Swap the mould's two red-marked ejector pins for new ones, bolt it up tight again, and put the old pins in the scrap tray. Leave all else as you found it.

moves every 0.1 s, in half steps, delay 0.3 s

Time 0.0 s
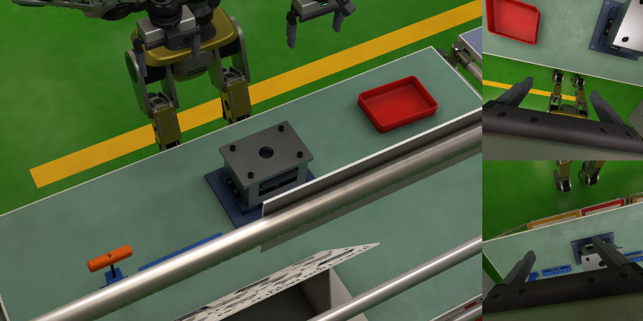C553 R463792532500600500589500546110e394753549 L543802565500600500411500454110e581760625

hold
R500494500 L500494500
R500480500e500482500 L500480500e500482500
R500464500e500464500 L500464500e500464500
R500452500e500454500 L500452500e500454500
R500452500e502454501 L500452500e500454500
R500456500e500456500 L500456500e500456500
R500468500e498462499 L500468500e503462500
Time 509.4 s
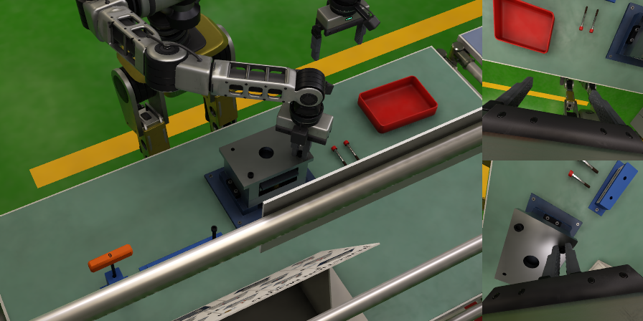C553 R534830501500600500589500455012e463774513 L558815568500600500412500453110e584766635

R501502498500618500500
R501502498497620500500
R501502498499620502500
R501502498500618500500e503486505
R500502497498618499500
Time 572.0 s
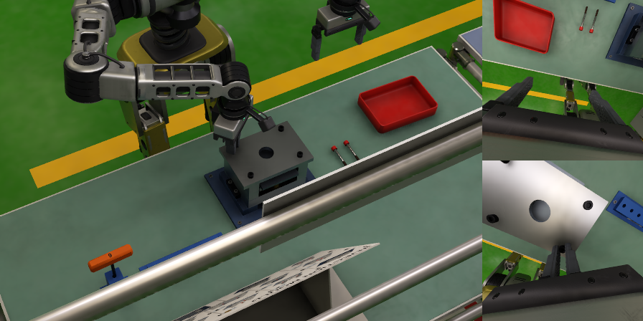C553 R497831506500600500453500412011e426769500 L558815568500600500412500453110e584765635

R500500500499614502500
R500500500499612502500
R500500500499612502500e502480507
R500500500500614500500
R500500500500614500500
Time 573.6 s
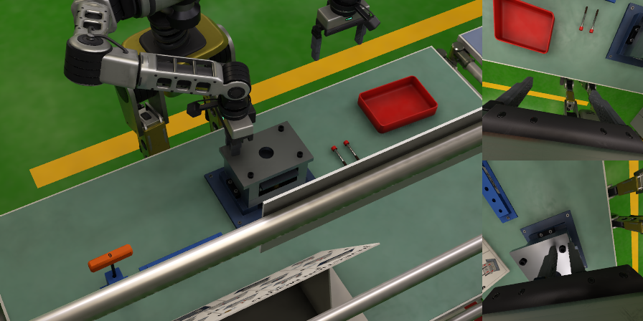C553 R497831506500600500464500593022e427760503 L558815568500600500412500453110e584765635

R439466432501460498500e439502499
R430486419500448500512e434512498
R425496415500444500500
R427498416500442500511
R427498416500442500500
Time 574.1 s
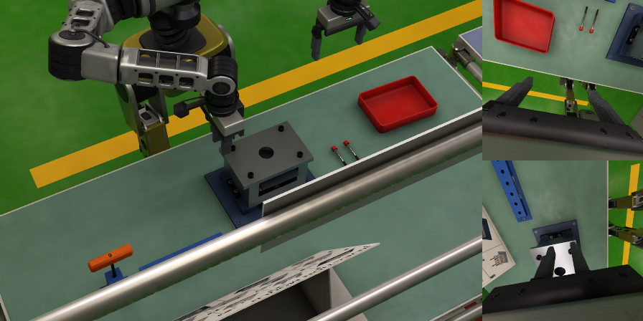C553 R489819496500600500448500586030e417758504 L558815568500600500412500453110e584765635

R427498416499442502511
R425498415499442502500
R427498416500442500512
R425498415500442500500
R427496416498442499511e493506499
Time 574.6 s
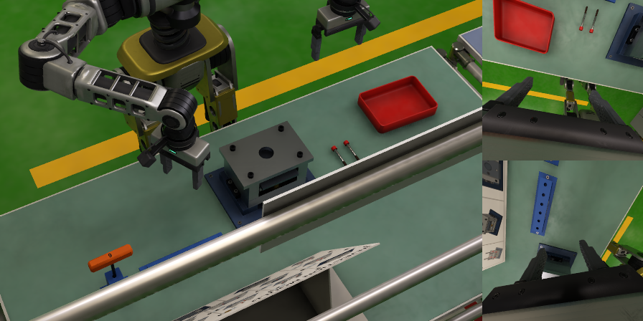C553 R469819474500600500413500548064e403764504 L558815568500600500412500453110e584765635

R428496415498442499500
R428496415497442500512
R431498420499440502500
R439500429499442502511
R460512451497454500500
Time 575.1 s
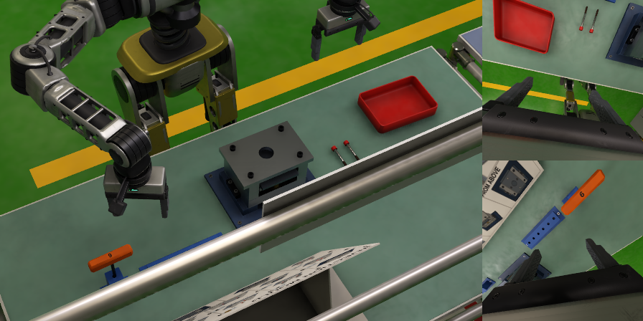C553 R449818451501600501400501498087e400768504 L558815568500600500412500453110e584765635

R480522473497466500500
R495518491500480500500
R500506497
hold
hold
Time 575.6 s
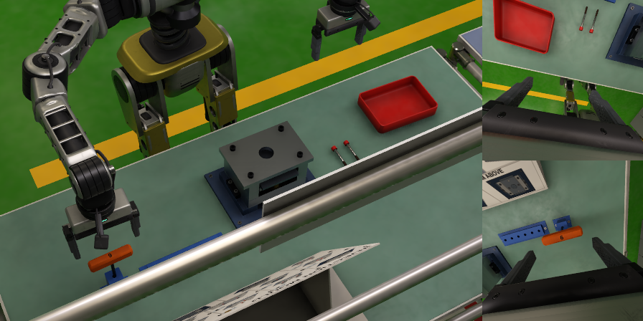C553 R435820436500600500411500455110e405771501 L558815568500600500412500453110e584765635

hold
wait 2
R505514494499500502500
R507528488
R507538488497500500500
R506538489497500500496
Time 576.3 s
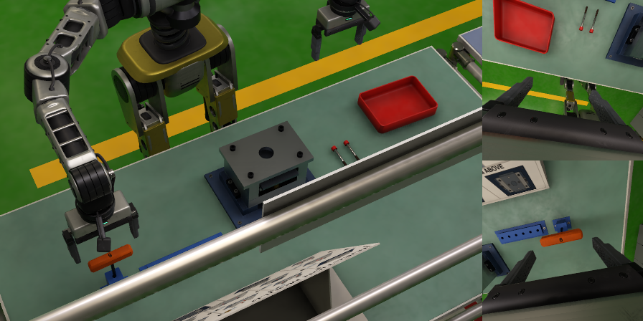C553 R435821436500600500412500452110e405772501 L558815568500600500412500453110e584765635

R502536494
R503534497
R500532500
R500526500
R500516500
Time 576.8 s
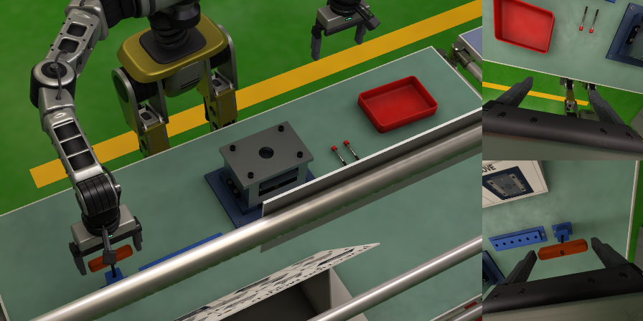C553 R437830433499600499412499452106e408776500 L558815568500600500411500453110e584765635

R500506500500500500497
R500502500500500500497
R500500500500500500460
R500500500500500500460
R500500500500500500490
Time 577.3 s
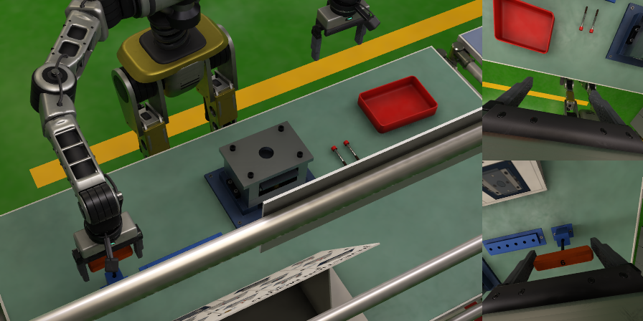C553 R437835433499600499412499452103e408778500 L558815568500600500412500453110e584765635

R500500500500500500490
R500500500500500500490
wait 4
R500480500500486500500
R500456500500470500500
R502434501500454500500
R503424503502442501500
R510414510502434501500
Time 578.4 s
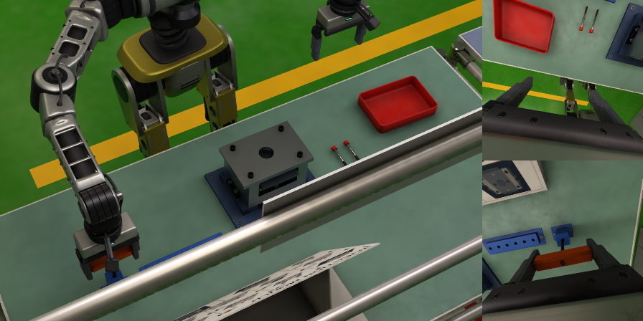C553 R437834433499600499414499449089e408778500 L558815568500600500412500453110e584765635

R523412522500434500500
R550430543500434500500
R573456560502434501500e494468511
R586472568502434501500e501476506
R592478571503434500500e509484505
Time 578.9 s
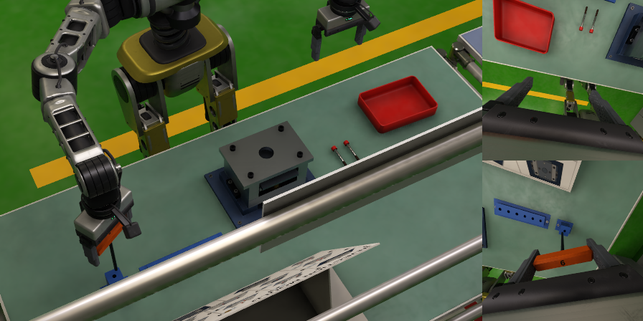C553 R439814435499600499451498413089e409770501 L558815568500600500412500453110e584765635

R592480571503434500500e522484502
R592480571503434500500e530484501
R591478572502436501500
R591480572500436500500
R592480571501434498500
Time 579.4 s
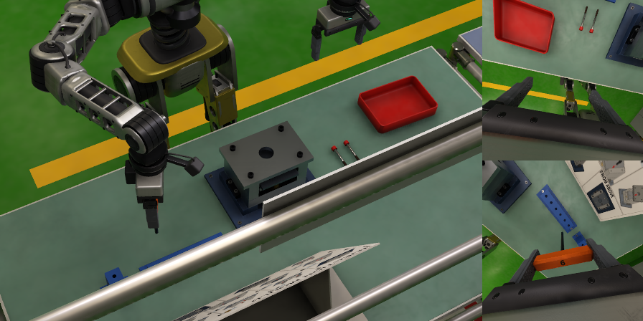C553 R461805453499600499511499401089e411763503 L558815568500600500412500453110e584765635

R592480571503434500500
R593482569502436501500
R593486566500436500500
R590496561501434498500
R585506551501436498500
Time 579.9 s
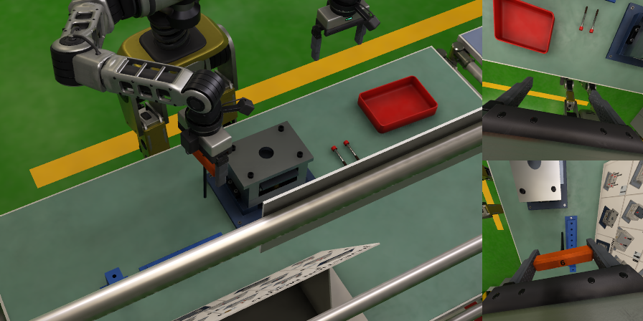C553 R486800472499600499566500425089e423760503 L558815568500600500412500453110e584765635

R566512536501448498500
R543514523500462500500
R518508510500480500500
hold
R500500500
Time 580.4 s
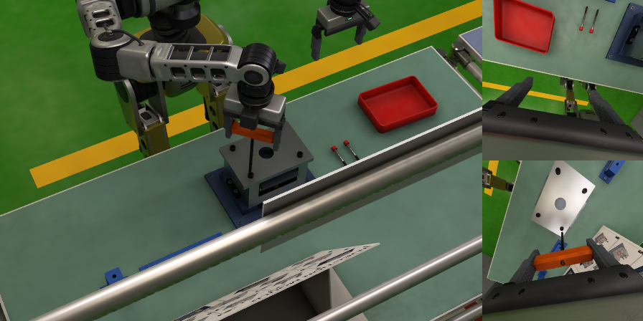C553 R508799486500600500596500472089e441760506 L558815568500600500412500453110e584765635

hold
hold
hold
hold
R493502499
R488504498
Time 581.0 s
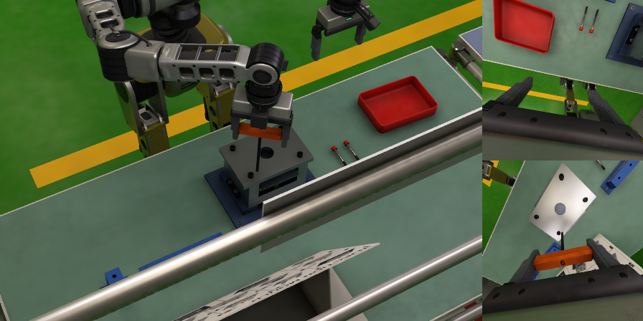C553 R511801488500600500598500481089e443761506 L558815568500600500412500453110e584765635

R486506499e481496498
R487506500
R490506500
R494506498
hold
R500502500
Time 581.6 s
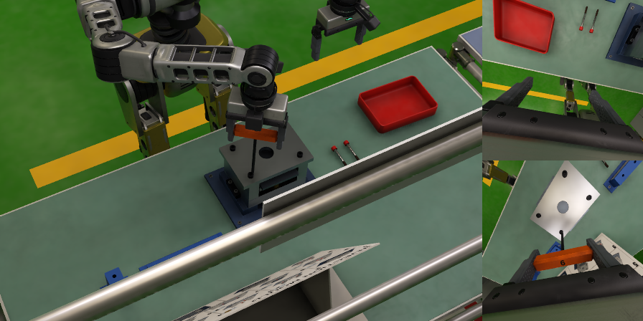C553 R508802487500600500598500481089e440760506 L558815568500600500412500453110e584765635

R502506501
R500510500501504498500
R500508500501522498500
R501506498500542500500
R503506500500552500500
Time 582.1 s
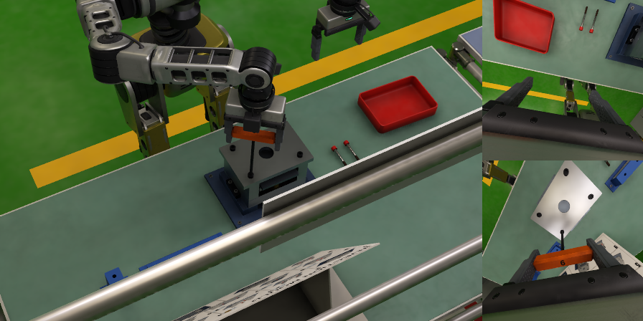C553 R507803487500600500598500481089e439761505 L558815568500600500412500453110e584765635

R501506498500556500500
R501506498500556500500
R501506498500556500500
R501506498500554500500
R501506498500554500500
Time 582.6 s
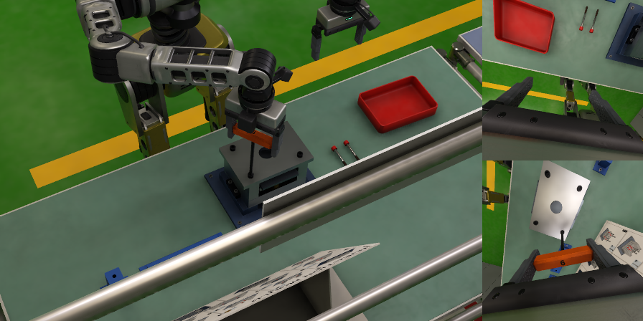C553 R507804487500600500585500448089e439760505 L558815568500600500411500453110e584765635

R501506498500548500500
R501504498500540500500
R500498500498522499500
hold
R500498500500504500500
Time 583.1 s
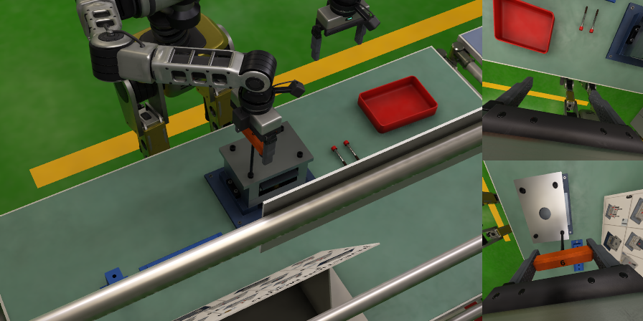C553 R507804487500600500551500414089e439760506 L558815568500600500412500453110e584765635

hold
R501498498500502500500
hold
hold
R500498500500524500500
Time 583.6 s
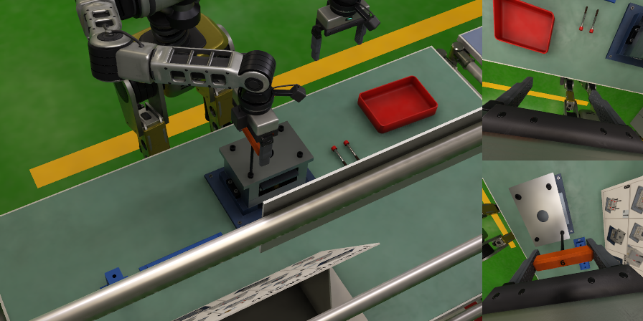C553 R507804487500600500543500410089e438760506 L558815568500600500412500453110e584765635

R500498500500548500500e499488504
R500498500500566500500
R501498498500578500500
R501498498500584500500
R501498498500582500500
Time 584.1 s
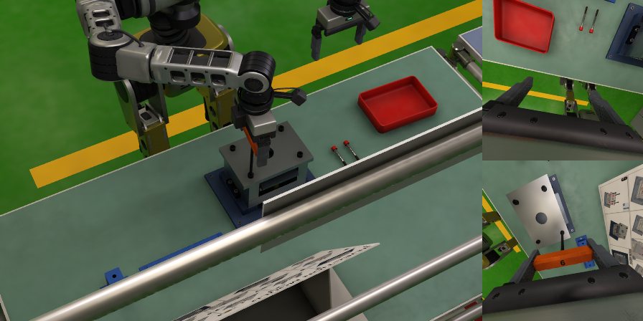C553 R507804487500600500529500404089e438759506 L558815568500600500412500453110e584765635

R501498498500556500500
hold
hold
hold
R500498497503532500500
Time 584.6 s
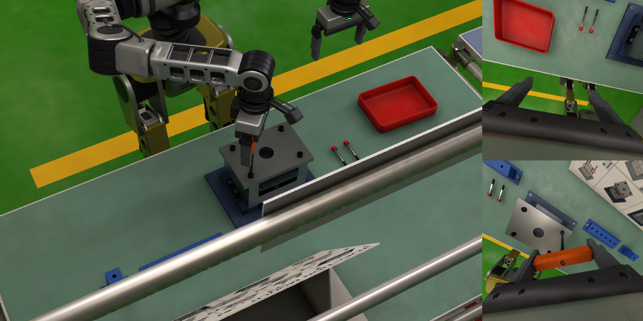C553 R507804487500600499470499405089e438757507 L558815568500600500412500453110e584765635

R500498497503552500500
R500498497501552498500
R500498497501542498500
R500498497501528498500
hold
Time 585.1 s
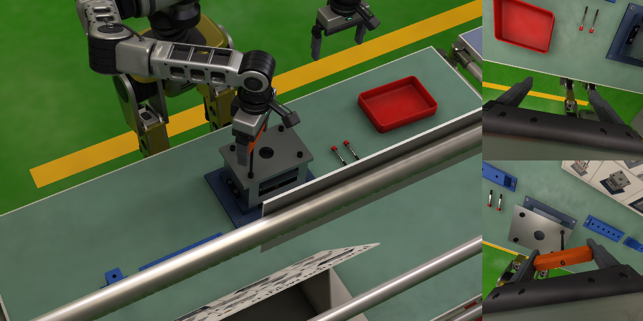C553 R507804487500600500455500411089e438757507 L558815568500600500412500453110e584765635

hold
R500498497501494498500
R500498497501478498500
R500496497500478500500
R501492498
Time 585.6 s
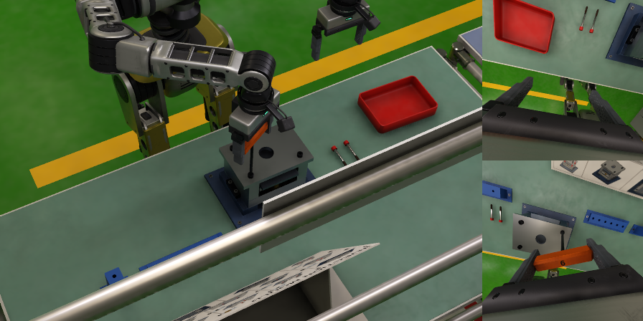C553 R507804487500600500443500418089e438756507 L558815568500600500412500453110e584765635

R500488500
R502484501
R507480511498494499500
R515478523500490500500
R527486546500484500500e520484514
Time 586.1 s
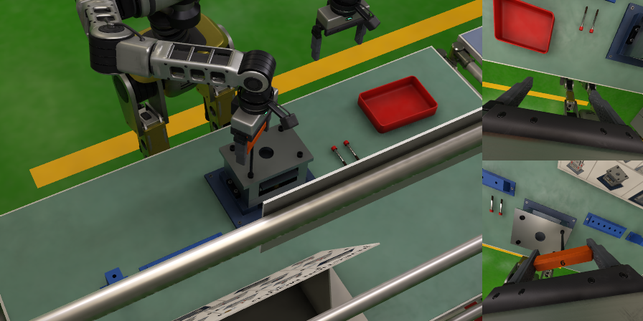C553 R507803486500600500453500412089e439756507 L558815568500600500412500453110e584765635

R542496566500480500500
R549500579500478500500
R552500584502476501500
R549500579500476500500
R544502570500478500500
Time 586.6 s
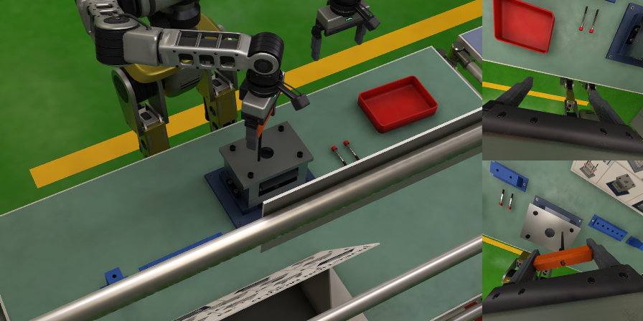C553 R513799495500600500462500407089e442753510 L558815568500600500412500453110e584765635

R533504551500482500500
R520506532500488500500
R509506515501494498500
hold
hold
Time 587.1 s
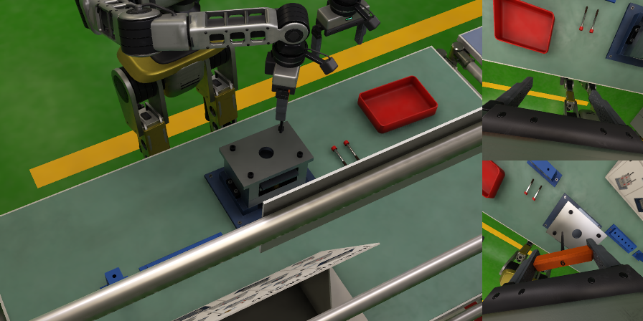C553 R525800514500600500482499402089e453752515 L558815568500600500412500453110e584765635

hold
hold
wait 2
R499502507499500502500
R496504515
R494506516
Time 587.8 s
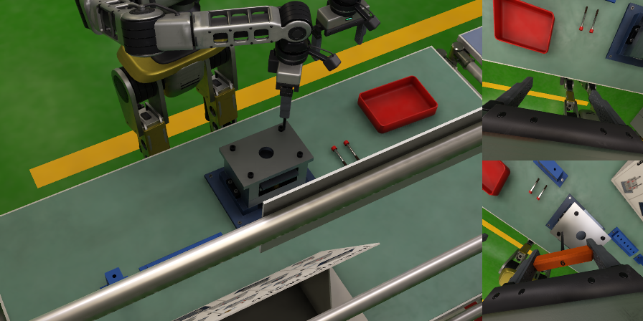C553 R526800516500600500485500401089e454753515 L558815568500600500412500453110e584765635

R495506512
R498506509
R499506507
R499504504
R499504502
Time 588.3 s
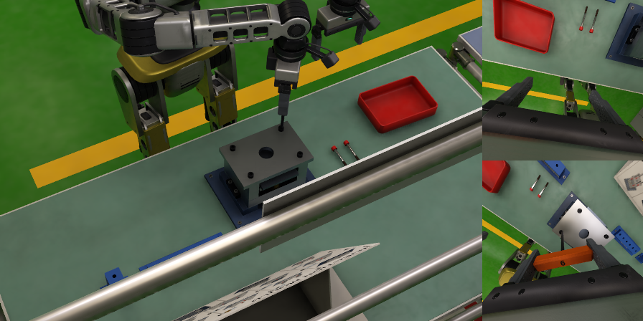C553 R525802519500600499485499401089e453753515 L558815568500600500412500453110e584765635

R500506500
R501510498500502500500
R500508500500520500500
R500506497500542500500
R500506497500554500500e498488506
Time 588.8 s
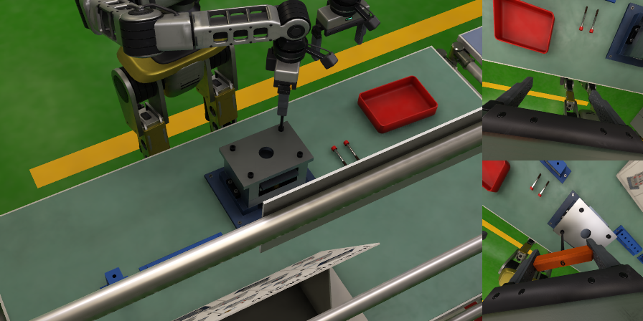C553 R525803520500600500484500401089e453753515 L558815568500600500412500453110e584765635

R498506499500556500500
R500506500497554500500
R500506500497554500500
R498506499499556502500
R498504499500554500500
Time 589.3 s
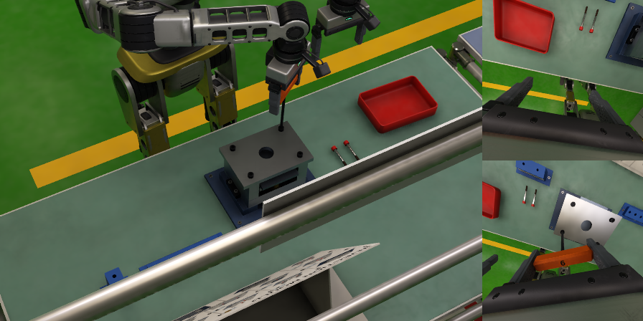C553 R525803520500600500447500415089e453751516 L558815568500600500412500453110e584765635

R498500499500548500500
R500500500499540502500
R500500500499526502500
hold
R498500499500508500500
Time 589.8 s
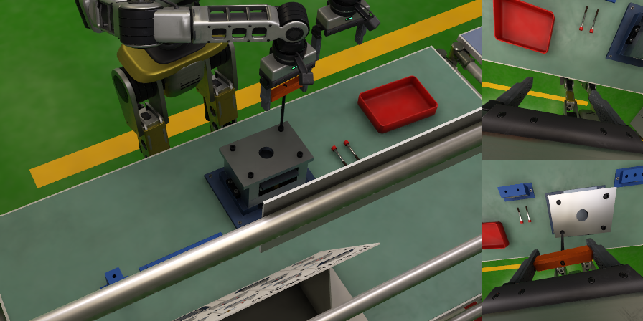C553 R524804520500600500416500446089e452749517 L558815568500600500412500453110e584765635

hold
hold
hold
R500500500499526502500
R500500500499548502500
R498500499497556500500
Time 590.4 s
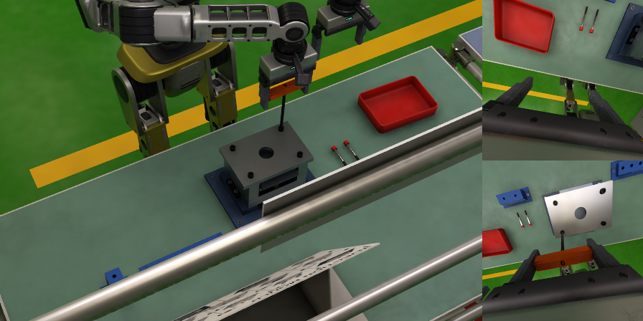C553 R524804520500600500412500453089e452749517 L558815568500600500412500453110e584765635

R498500499497554500500
R500500500497554500500
R500500500497552500500e500484513
R500500500499536502500
hold
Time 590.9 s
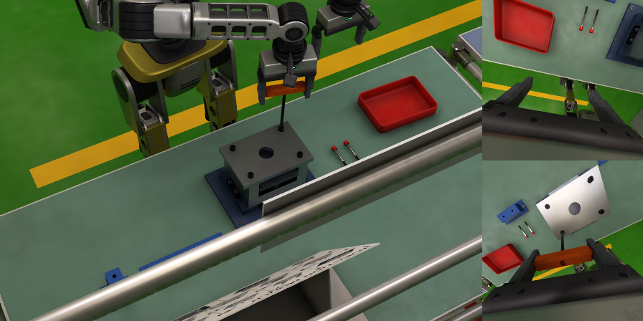C553 R524804520500600500401500483089e452747518 L558815568500600500412500453110e584765635

hold
R500500500499532502500
R500500500497550500500
R500500500499540502500
R500500500499522502500
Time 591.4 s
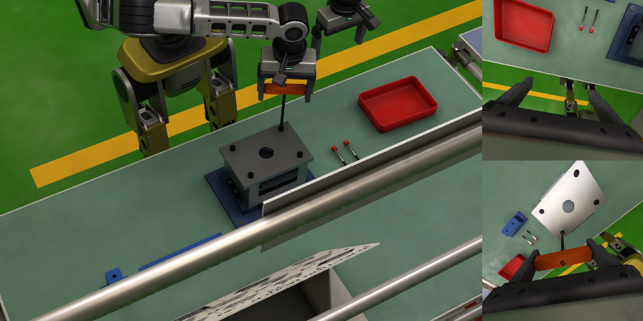C553 R524804520500600500400500503089e453745520 L558815568500600500412500453110e584765635

hold
hold
hold
R500500500500526500500
R499500502500540500500
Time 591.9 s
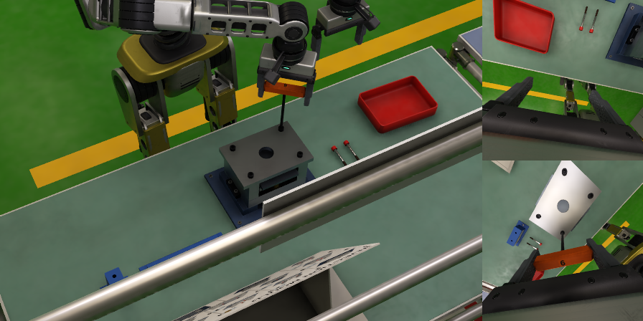C553 R524804520499600499403500523089e453744520 L558815568500600500412500453110e584765635

R499500502500534500500
hold
hold
R500500500500494500500
R500498500499478502500
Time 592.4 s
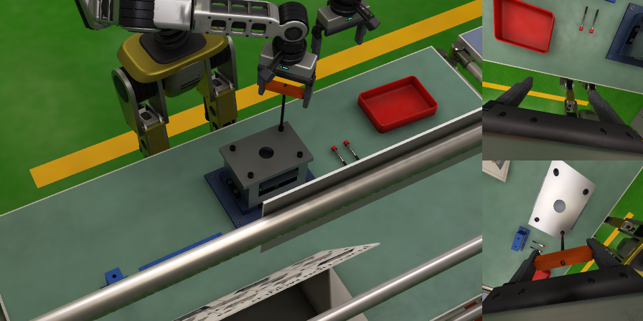C553 R524804520499600500406500535089e453744521 L558815568500600500412500453110e584765635

R500496500499478502500
R500492500500488500500
R499488502
R500484500500494500500
R502480494500478500500
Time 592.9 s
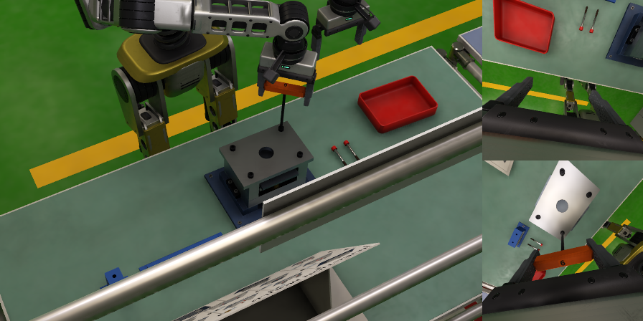C553 R524804520499600499403499525089e453744521 L558815568500600500412500453110e584765635

R507480485500460500500
R514488467500438500500
R523496454502420501500
R530500439502412501500
R530500432500412500500
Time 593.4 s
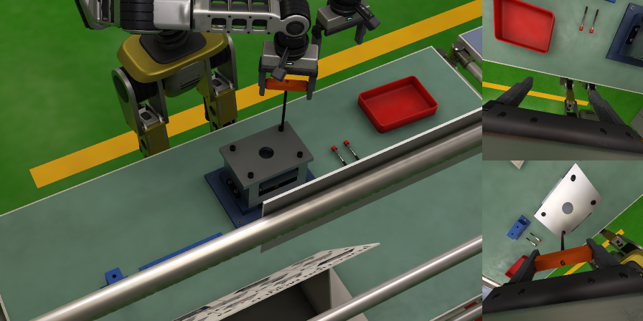C553 R525799518500600499400500504089e453744521 L558815568500600500412500453110e584765635

R528500438501412498500
R523500447501414498500
R518504463498428499500
R511506478498448499500
R506504489498470499500
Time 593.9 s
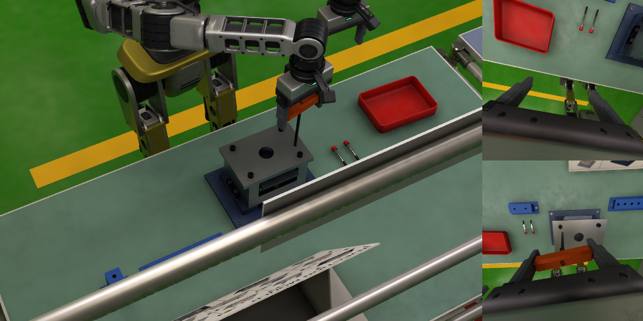C553 R532799503499600500422500437089e463755520 L558815568500600500412500453110e584765635

R501502496
hold
hold
hold
hold
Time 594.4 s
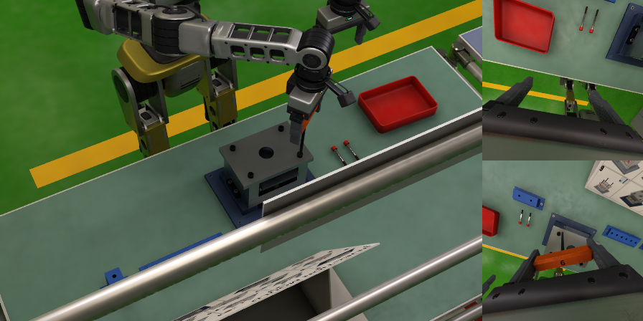C553 R534800497500600500453500412089e468759522 L558815568500600500411500453110e584765635

hold
R502502507
R501506514502500501500
R500506516
R500506513
R501508508
R502508507
hold
